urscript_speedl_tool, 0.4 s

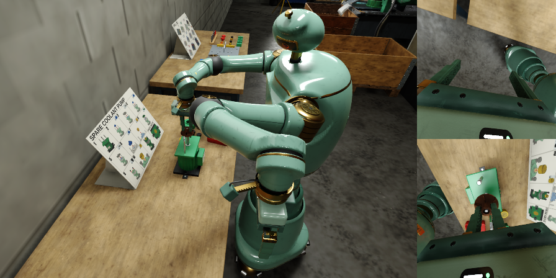R -82 628 858, 0 100 0, -99 0 16, 22. L 126 493 308, 0 100 0, 10 0 99, 110. Base. Camera 853, 1 63 78, 100 -2 0

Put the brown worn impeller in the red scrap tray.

speedl(in_tool([-0.036, -0.020, -0.138, 0.00, 0.00, 0.00]), a=5) # right
rq_move(254) # right
speedl(in_tool([0.000, 0.000, 0.000, 0.00, 0.00, 0.00]), a=5) # left
rq_move(0) # left
set_base([0.000, 0.000, 0.000])
